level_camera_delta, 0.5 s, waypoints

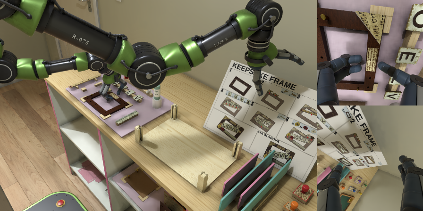R 383 442 757, 69 71 16, 69 -71 16, 126, tips 0 -75 146, 12 74 147, -12 74 147. L -207 750 1083, 0 100 1, 74 -1 67, 32, tips 0 25 129, 12 -24 130, -12 -24 130. Base. Camera 769, 0 60 80, 100 -1 0

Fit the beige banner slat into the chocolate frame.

R500500500i500500500m500500500 L485468512500491500499t500500500i500499500m500501500 B500499500
